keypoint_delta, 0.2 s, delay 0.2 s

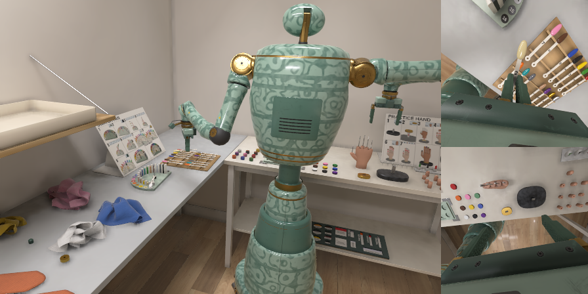R 831 362 1508, 0 100 0, 97 0 -23, 110. L -161 541 1539, -1 100 1, -22 -1 98, 7. Base. Camera 654, 1 32 95, 100 -2 0

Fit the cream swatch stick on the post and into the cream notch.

R500500500 L417500409489499488509499509
